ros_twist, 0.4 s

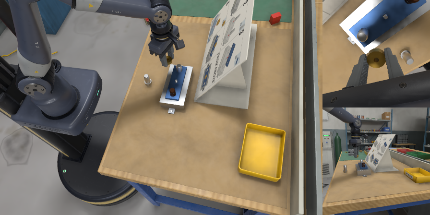R 471 189 972, 0 -1 -100, -35 -94 1, 31. Base. Camera 694 -375 1678, -24 45 -86, 96 24 -15

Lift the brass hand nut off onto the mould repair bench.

twist: {linear: {x: -0.112, y: 0.154, z: -0.082}, angular: {x: 0.00, y: 0.00, z: -1.00}}
gripper: {position: 0.000}
cmd_vel: {linear: {x: 0.000, y: 0.000}, angular: {z: 0.000}}
